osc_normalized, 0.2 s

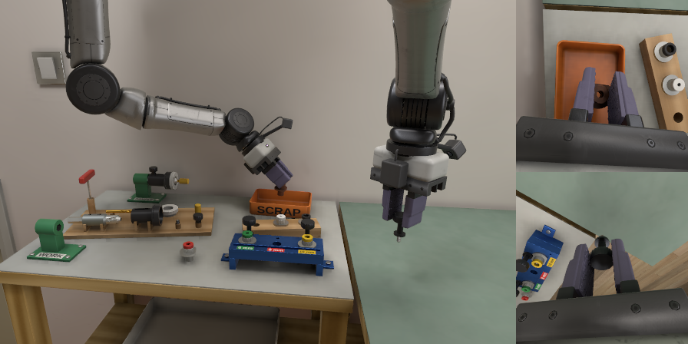R 541 -103 144, 0 0 -100, 50 -87 0, 24. L 421 248 88, 65 -30 -70, -41 -91 0, 18. Base. Camera 246 -599 385, 12 94 -31, 99 -13 0

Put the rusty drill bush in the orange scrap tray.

[0.000, 0.000, 0.000, 0.000, 0.000, 0.000, 0.70, -0.001, 0.002, -0.022, 0.000, 0.000, 0.000, 0.80, 0.000, 0.000, 0.000]
